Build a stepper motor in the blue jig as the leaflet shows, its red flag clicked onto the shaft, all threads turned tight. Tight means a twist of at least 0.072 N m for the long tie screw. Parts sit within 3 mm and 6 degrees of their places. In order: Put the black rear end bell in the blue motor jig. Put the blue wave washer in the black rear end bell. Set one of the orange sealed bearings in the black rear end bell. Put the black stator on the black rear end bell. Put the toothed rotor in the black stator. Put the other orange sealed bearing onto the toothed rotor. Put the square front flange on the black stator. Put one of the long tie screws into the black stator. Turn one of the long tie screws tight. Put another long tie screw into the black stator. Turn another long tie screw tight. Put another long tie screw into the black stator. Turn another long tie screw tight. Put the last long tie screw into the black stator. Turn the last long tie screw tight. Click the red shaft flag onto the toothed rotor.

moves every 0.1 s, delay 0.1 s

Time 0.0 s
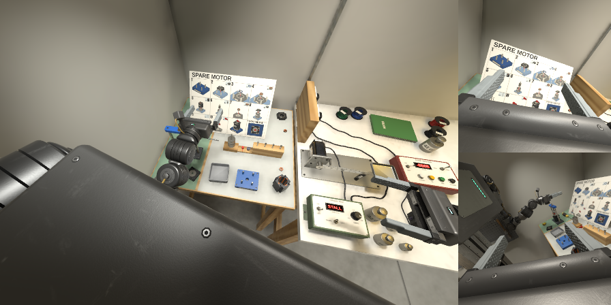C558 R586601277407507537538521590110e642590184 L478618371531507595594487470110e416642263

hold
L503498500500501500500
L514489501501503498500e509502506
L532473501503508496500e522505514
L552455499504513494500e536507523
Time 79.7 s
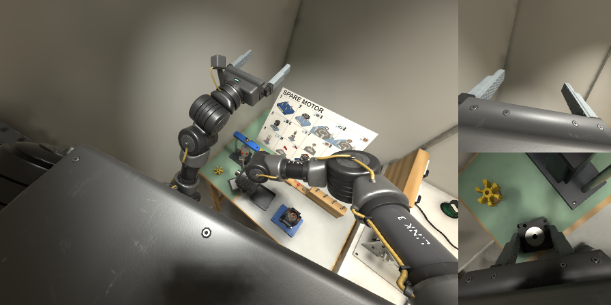C558 R509689323489594533595500531056e571594288 L525563357569480570570493429110e459640290

R519477487500531500500
R521479484500533500500
R522481483499534500500e494497502
R523482482499534499500e488484510
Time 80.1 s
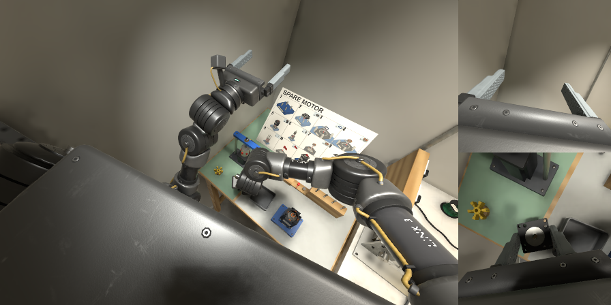C558 R517680317505594534598501483056e572595287 L525563357569480570570493429110e458640290

R523483482499534499500e485474515
R524485480499534499500e485470515
R525485480500534499500e486466515
R526486480500534499500e488465514
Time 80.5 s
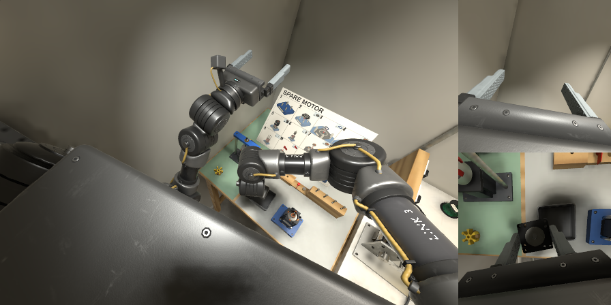C558 R527673309519594528580501440056e568584293 L525563357569479570570493429110e459640289

R526486479499534499500e490464513
R526485479499534499500e493464511
R525485480499534500500e495463509
R525485479499535500500e498464507
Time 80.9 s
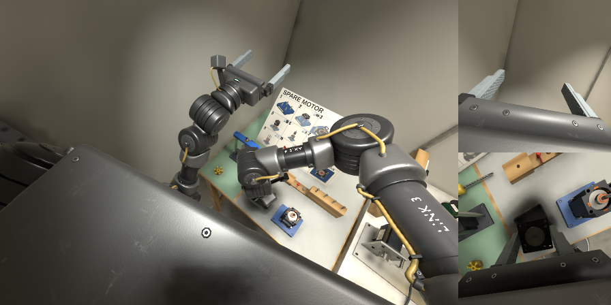C558 R537668301530594517545501411056e565570297 L525563357569479570570493429110e459640290

R525485479499535500500e501463506
R525485478499534500500e510473503
R524486479499534500500e520483500
R525486479499534500500e523482499
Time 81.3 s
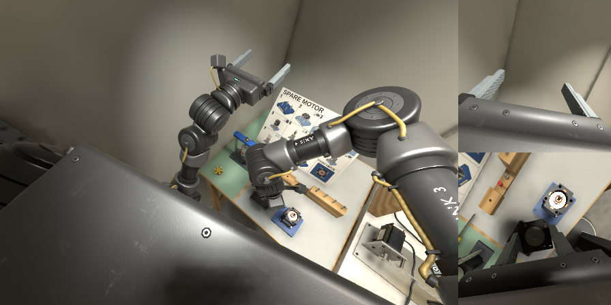C558 R545662294534594503506501400056e567560299 L525563357569479570570493429110e459640290

R526488479499534500500e527484497 Le499499498
R525490478499533500500
R523493478499533500500
R522500479499532500500
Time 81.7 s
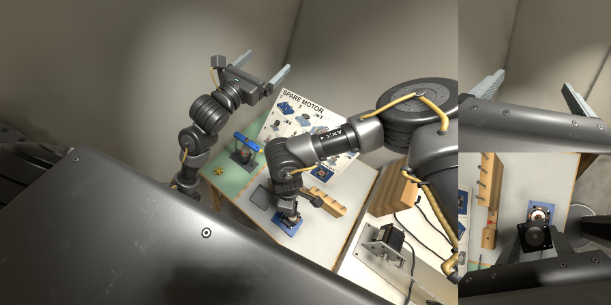C558 R556658285530594485455500411056e582555296 L525563357569480570570493429110e459640290

R516507486500526500500
R509512493500518500500
R503509497500509500500
hold
